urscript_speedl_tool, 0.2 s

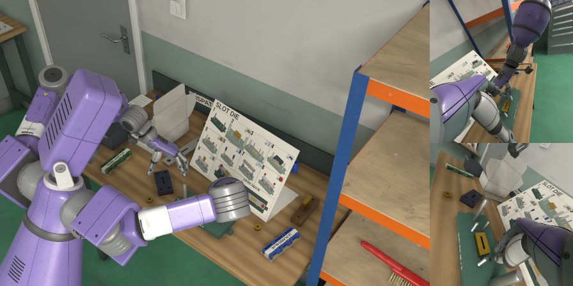R -6 1326 1126, 4 100 6, -10 -6 99, 1, tips 16 39 124, 24 54 125, 6 56 125, -10 41 64. L -168 1157 1134, -5 97 -23, -100 -6 -4, 96, tips 15 12 123, 21 -106 124, 4 -106 125, -13 -107 122. Base. Camera 1398, 0 67 74, 100 1 0

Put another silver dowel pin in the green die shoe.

speedl(in_tool([0.000, -0.001, 0.008, 0.00, 0.00, 0.00]), a=5) # right
rq_move(255) # right
set_thumb([0.000, 0.000, 0.000]) # right
set_index([0.000, 0.000, 0.000]) # right
set_middle([0.000, 0.000, 0.000]) # right
set_ring([0.000, 0.000, 0.000]) # right
speedl(in_tool([0.000, 0.000, 0.000, 0.00, 0.00, 0.00]), a=5) # left
rq_move(0) # left
set_thumb([0.000, 0.000, 0.000]) # left
set_index([0.000, 0.000, 0.000]) # left
set_middle([0.000, 0.000, 0.000]) # left
set_ring([0.000, 0.000, 0.000]) # left
set_base([0.000, 0.000, 0.00])
